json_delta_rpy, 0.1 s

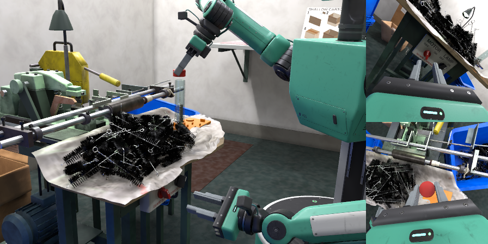R 564 -177 868, 51 -25 -82, -44 -90 0, 39. L 657 184 598, 62 -78 1, -67 -53 51, 30. Base. Camera 993 926 1030, -36 -89 -27, -93 37 2

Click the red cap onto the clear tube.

{"right": {"position": {"x": -1.0, "y": -0.1, "z": -3.9}, "grip": 0.24}}
